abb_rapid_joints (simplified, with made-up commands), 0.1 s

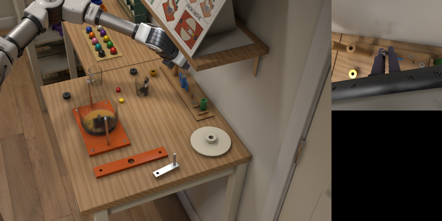R joints -47 102 104 90 117 60 105, 931 92 110, 60 23 -77, 35 -94 0, 9. Torso joints 665. Base. Camera 347 -1037 1028, 30 68 -67, 92 -40 2
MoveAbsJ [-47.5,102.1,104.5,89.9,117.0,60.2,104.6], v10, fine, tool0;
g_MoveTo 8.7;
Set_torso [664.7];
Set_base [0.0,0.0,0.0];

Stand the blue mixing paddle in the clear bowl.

g_MoveTo 0.3;
